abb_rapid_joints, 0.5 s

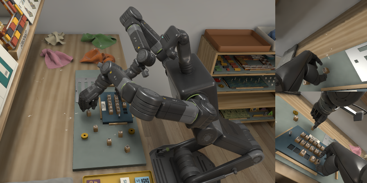R joints 150 29 -100 137 87 -83 110, 401 -62 64, 0 0 -100, 100 -3 0, 14, tips 15 26 124, 15 65 126, 7 45 63, -10 42 56, -22 42 51. L joints 137 20 -104 101 79 -84 96, 575 39 62, 0 0 -100, -97 -26 0, 19, tips 15 -23 124, 15 -71 126, 6 -43 74, -10 -40 66, -21 -39 60. Torso joints 94. Base. Camera 592 1049 894, -19 -79 -58, -98 18 8
T_ROB_R: MoveAbsJ [150.0,28.8,-100.4,137.1,86.8,-82.6,109.7], vmax, fine, tool0;
T_ROB_R: g_MoveTo 14.1;
T_ROB_R: Set_thumb [15.1,26.1,124.5];
T_ROB_R: Set_index [15.2,65.2,125.7];
T_ROB_R: Set_middle [6.9,45.2,63.3];
T_ROB_R: Set_ring [-9.6,41.9,56.5];
T_ROB_R: Set_little [-22.1,41.6,51.0];
T_ROB_L: MoveAbsJ [137.4,19.7,-104.4,101.5,78.5,-83.6,96.3], vmax, fine, tool0;
T_ROB_L: g_MoveTo 18.6;
T_ROB_L: Set_thumb [14.8,-23.3,124.3];
T_ROB_L: Set_index [14.9,-70.7,125.7];
T_ROB_L: Set_middle [6.2,-43.2,74.2];
T_ROB_L: Set_ring [-10.2,-40.5,66.4];
T_ROB_L: Set_little [-21.1,-39.2,59.7];
Set_torso [94.0];
Set_base [0.0,0.0,0.0];

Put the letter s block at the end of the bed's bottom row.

T_ROB_R: MoveAbsJ [148.6,53.0,-93.1,142.4,91.3,-80.5,78.9], vmax, fine, tool0;
T_ROB_R: g_MoveTo 18.8;
T_ROB_R: Set_thumb [15.0,23.5,124.5];
T_ROB_R: Set_index [14.9,70.0,125.7];
T_ROB_R: Set_middle [5.9,43.5,72.5];
T_ROB_R: Set_ring [-9.6,40.2,63.5];
T_ROB_R: Set_little [-20.7,39.0,58.2];
T_ROB_L: MoveAbsJ [137.4,19.7,-104.4,101.6,78.4,-83.6,96.3], vmax, fine, tool0;
T_ROB_L: g_MoveTo 18.9;
T_ROB_L: Set_thumb [14.9,-23.1,124.3];
T_ROB_L: Set_index [14.8,-70.4,125.6];
T_ROB_L: Set_middle [6.4,-43.2,74.1];
T_ROB_L: Set_ring [-10.3,-40.5,66.5];
T_ROB_L: Set_little [-20.7,-39.2,59.7];
Set_base [-0.1,0.0,0.0];
